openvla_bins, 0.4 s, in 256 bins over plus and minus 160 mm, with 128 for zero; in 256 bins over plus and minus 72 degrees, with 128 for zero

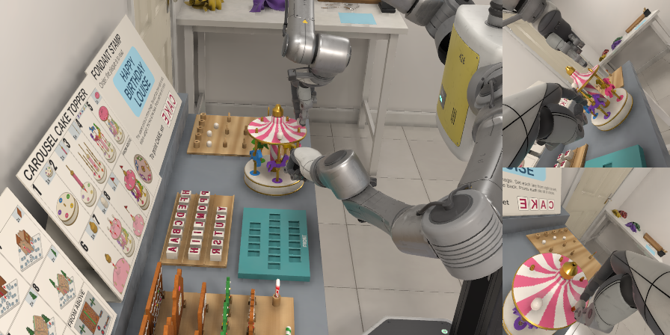R 121 -123 1523, -3 86 52, -27 -50 82, 3, tips 16 36 134, 17 63 136, 7 48 72, -11 45 64. L 104 39 1414, -31 58 75, 24 82 -52, 0, tips 27 -85 102, 31 -119 131, 5 -44 70, -10 -41 63. Base. Camera 1768, 3 -86 -51

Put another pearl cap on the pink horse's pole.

128 140 135 128 128 129 0 128 128 128 128 128 128 128 128 128 128 128 128 128 128 128 128 128 128 0 128 128 128 128 128 128 128 128 128 128 128 128 128 128 128
